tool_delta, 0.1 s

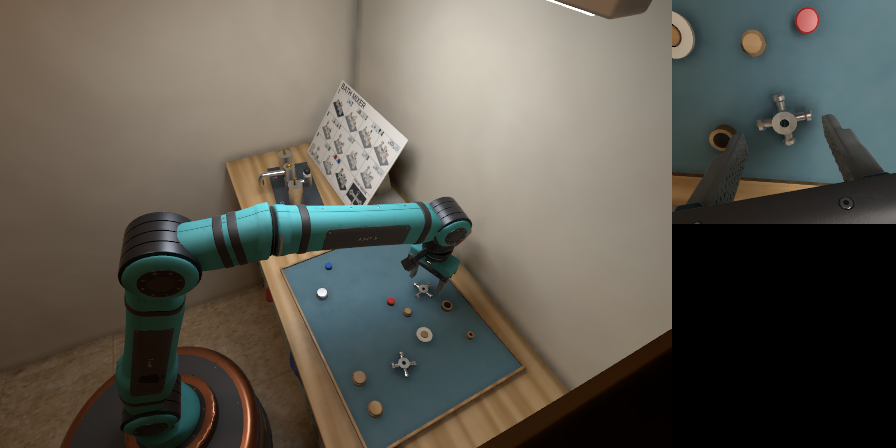R 234 766 523, 0 100 0, -70 0 71, 68. Camera 825, 0 73 69, 100 0 0

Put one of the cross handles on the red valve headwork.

R500500518
